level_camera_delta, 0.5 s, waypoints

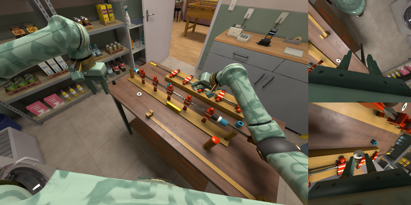R 247 405 458, -33 77 54, -89 -45 11, 30. L -232 310 322, 0 100 -1, -100 0 4, 45. Base. Head 7 50. Camera 523, 0 77 64, 100 0 0

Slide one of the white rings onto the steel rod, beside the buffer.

R628500420484547546491 L500500500500500500501 B500500500 E501500
